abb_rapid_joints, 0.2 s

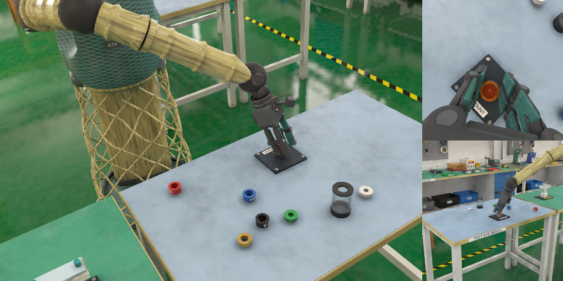R joints 107 -16 57 81 93 40 53, 685 430 55, 28 30 -91, 73 -69 0, 34. Torso joints 639. Base. Camera 1662 18 852, -79 16 -59, 26 96 -9
MoveAbsJ [106.7,-16.1,57.0,80.6,92.9,40.1,52.9], vmax, fine, tool0;
g_MoveTo 34.2;
Set_torso [639.4];
Set_base [0.0,0.0,0.0];

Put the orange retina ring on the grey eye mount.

MoveAbsJ [106.6,-16.1,57.0,80.5,92.9,40.1,52.9], vmax, fine, tool0;
g_MoveTo 60.4;
